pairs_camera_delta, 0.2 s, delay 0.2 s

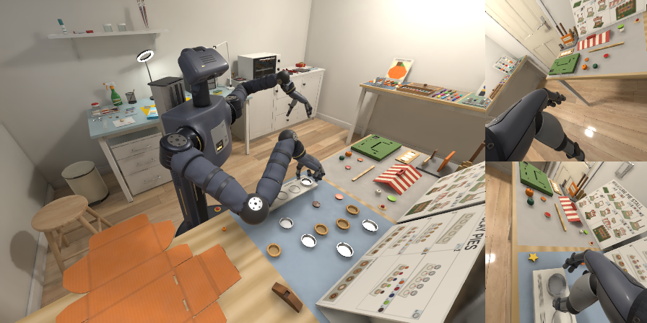R 284 69 883, 3 82 57, 99 4 -11, 60, tips 15 9 125, 24 84 125, 6 84 125, -10 41 65, -22 40 58. L 318 -266 1154, 3 82 57, -98 -9 17, 96, tips 15 12 123, 21 -106 124, 4 -106 125, -13 -107 122, -28 -104 102. Base. Camera 621, -3 -82 -57

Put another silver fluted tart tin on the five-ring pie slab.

R: position x=+39 y=+5 z=-61 rotation rx=+0.0 ry=+0.0 rz=+0.1 grip=+1 thumb thumb_x=+0 thumb_y=-1 thumb_z=+0 index index_x=+0 index_y=+1 index_z=+0 middle middle_x=+0 middle_y=+1 middle_z=+0 ring ring_x=+0 ring_y=+0 ring_z=+0 little little_x=+1 little_y=-1 little_z=+2 | L: position x=+0 y=+0 z=+0 | base forward=+0 left=+0 turn_left=+0.0
